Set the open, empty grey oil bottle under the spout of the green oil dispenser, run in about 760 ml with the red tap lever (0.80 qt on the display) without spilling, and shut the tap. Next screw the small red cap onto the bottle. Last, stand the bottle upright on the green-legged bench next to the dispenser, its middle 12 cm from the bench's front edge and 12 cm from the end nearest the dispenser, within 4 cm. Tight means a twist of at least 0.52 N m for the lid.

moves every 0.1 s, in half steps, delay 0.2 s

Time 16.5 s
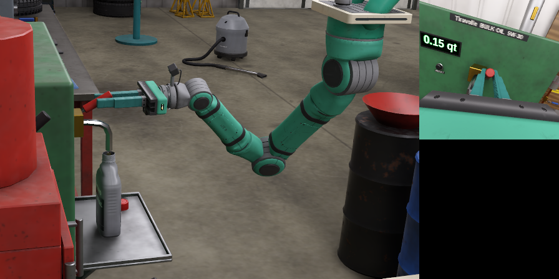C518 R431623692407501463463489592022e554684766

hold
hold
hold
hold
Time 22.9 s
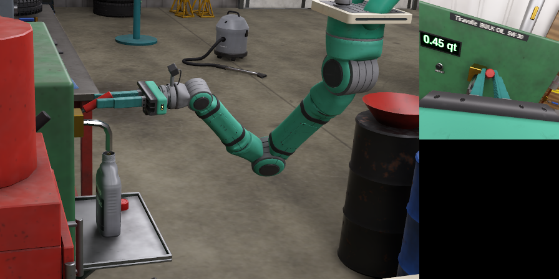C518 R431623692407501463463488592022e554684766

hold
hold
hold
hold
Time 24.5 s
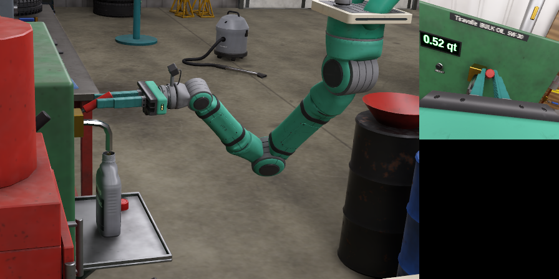C518 R431623692407501463463488592021e554684766

hold
hold
hold
hold
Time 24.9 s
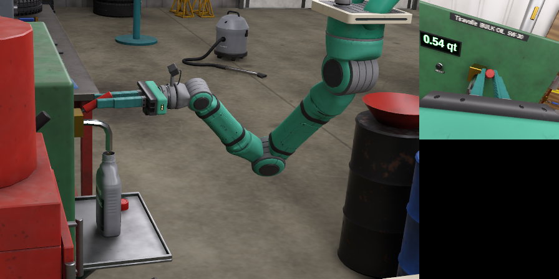C518 R431623692407501463463488592021e554684766

hold
hold
hold
hold
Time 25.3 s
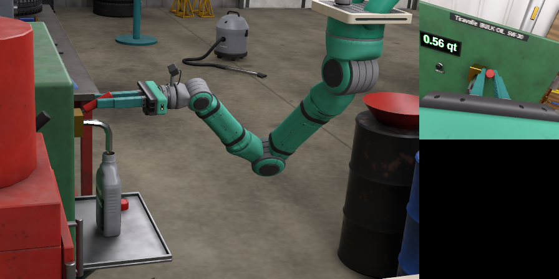C518 R431623692407501463463488592022e554684766

hold
hold
hold
hold
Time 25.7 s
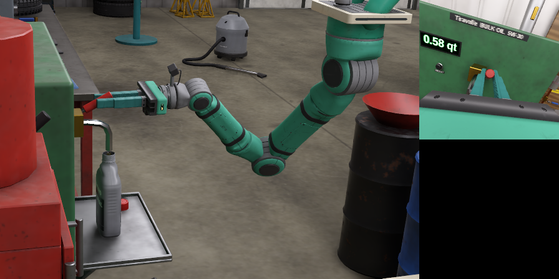C518 R431623692407501463463488592022e554684766

hold
hold
hold
hold
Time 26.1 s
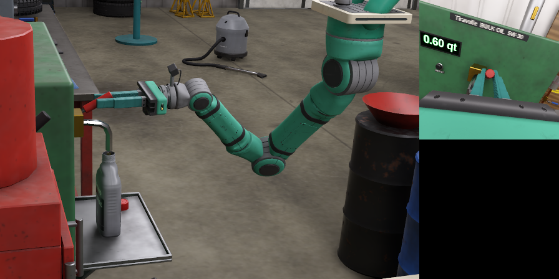C518 R430623692407501463463488592022e554684766

hold
hold
hold
hold
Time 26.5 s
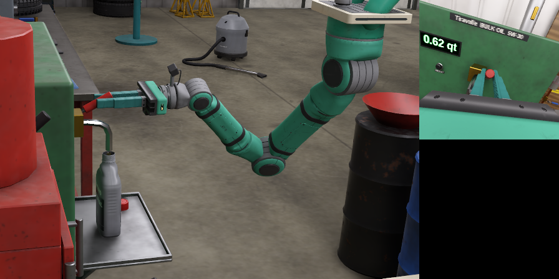C518 R430623692407501463463488592022e554684766

hold
hold
hold
hold
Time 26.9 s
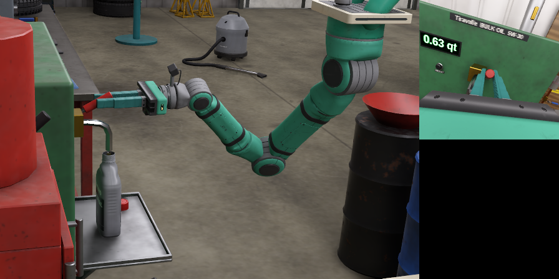C518 R430623692407501463463488592022e554684766

hold
hold
hold
hold
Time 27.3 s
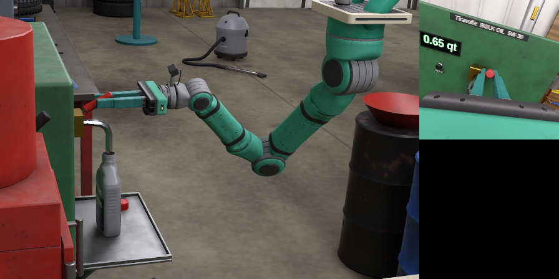C518 R430623692407501463463488592022e554684766

hold
hold
hold
hold
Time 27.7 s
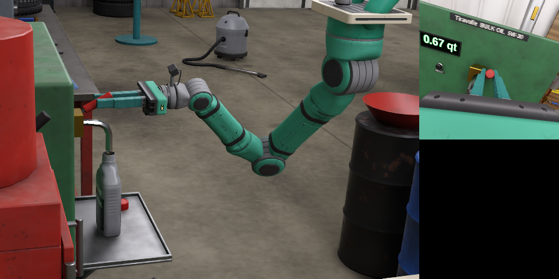C518 R430623692407501463463488592022e554684766

hold
hold
hold
hold
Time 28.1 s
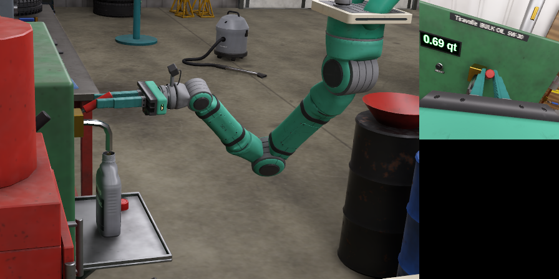C518 R430623692407501463463488592022e554684766

hold
hold
hold
hold
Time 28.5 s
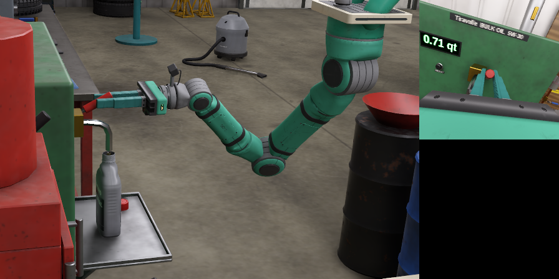C518 R430623692407501463463488592022e554684766

hold
hold
hold
hold
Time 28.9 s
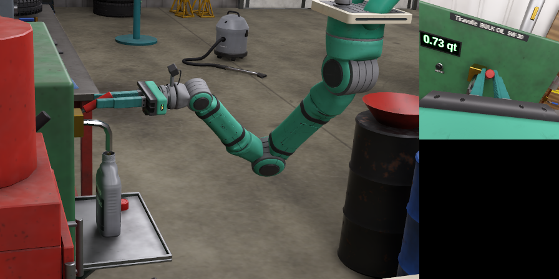C518 R430623692407501463463488592022e554684766

hold
hold
hold
hold
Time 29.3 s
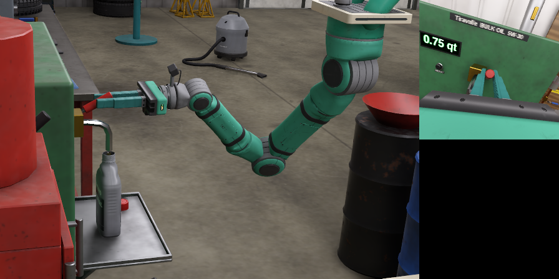C518 R430623692407501463463488592022e554684766

R496494498503500491500
R491488497507500478500
R484482494510500469500
R480480492511498463500
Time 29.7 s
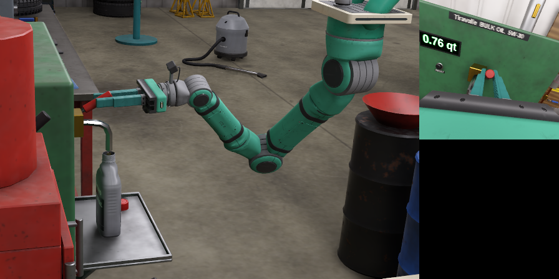C518 R430622691407507463463489592022e552682767

R477480491513498462500
R474482491511498463500
R474484491511498463500e422390500
R472486490511500463500e429396485
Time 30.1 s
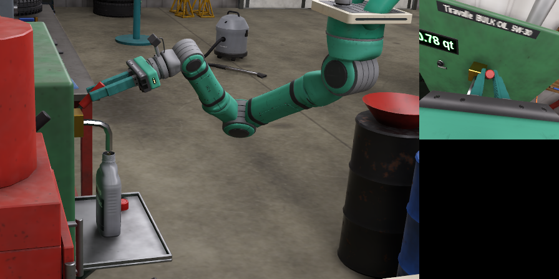C518 R426618690414537466460491591022e531657776

R472488490511500463500e435400476
R470490491511500463500
R469494490511500463500
R469496490510500464500
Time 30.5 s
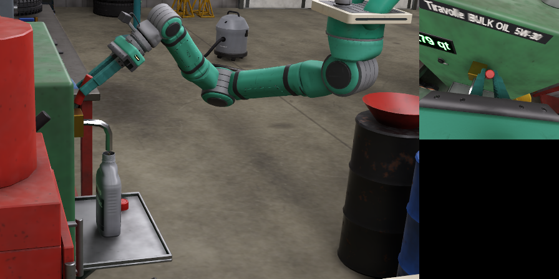C518 R421615688430565471458495591022e514632774

R474498494509500470500e466422465
R479500495504500478500e481432479
R487500495503500486500e489456488
R491500494500500493500
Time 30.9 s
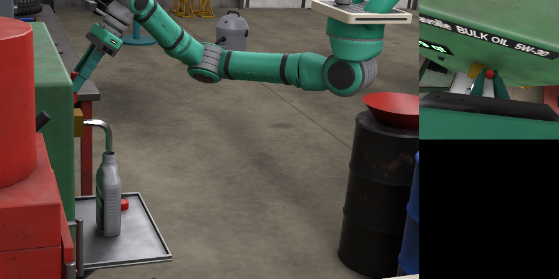C518 R415614687451584478457499590022e503611764

R496500498
hold
R497500499
hold
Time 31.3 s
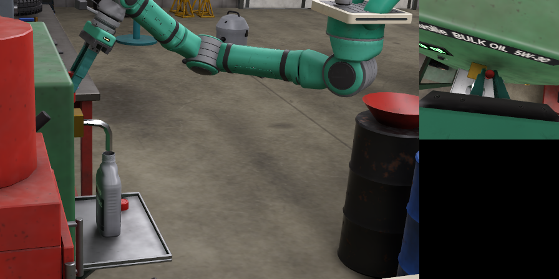C518 R414614686455587479457500590022e501604762

R497500499497500499525
R496500498
hold
R500498500498498501500
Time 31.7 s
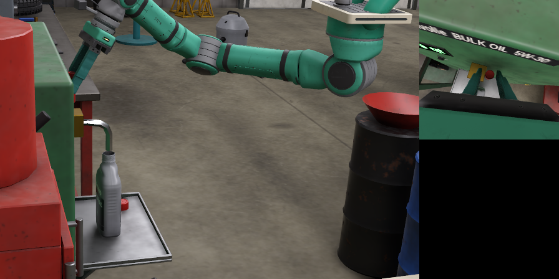C518 R414615686455587479458500591047e501604761

R504498502
R522490511499500503500e511494524
R543480521499500503509e525478551
R567480531498500504500e538488566
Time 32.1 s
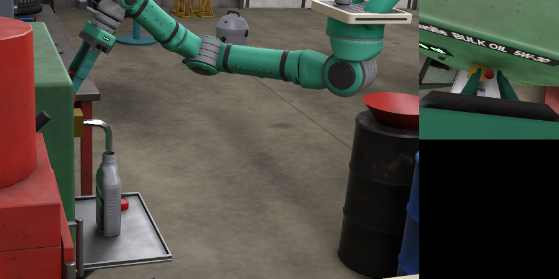C518 R414614686455587478457500590047e501605762

R584492537497502507522e543516570
R590518536497504507500e549542568
R589540531496504505519e553558563
R581554527496504505500e553568553
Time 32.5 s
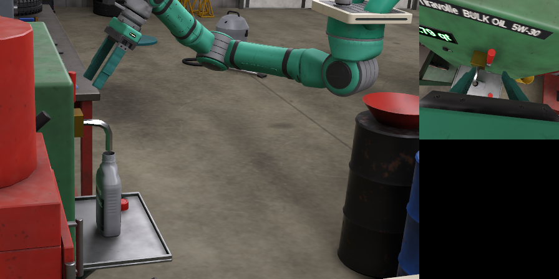C518 R430612694450584478458499591077e509604776

R574562520497504507513e552572544
R563574508497504507500e547576531
R551582497496504508508e544580518
R538590484496506508500e538584506
